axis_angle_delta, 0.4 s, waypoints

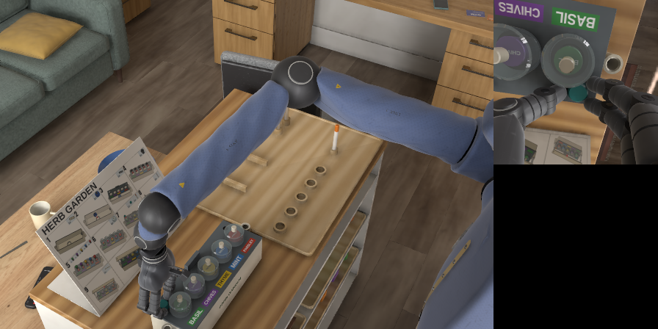R 756 284 118, -1 0 -100, -10 99 0, 24, tips 0 -24 176, 15 23 178, -15 22 177. Base. Camera 131 930 1407, 37 -63 -68, -86 -51 0

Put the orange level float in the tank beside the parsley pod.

position: 0.0 0.0 1.2; gripper: 2.3; thumb: 0.0 0.1 0.0; index: 0.0 -0.2 0.0; middle: 0.0 -0.1 0.1
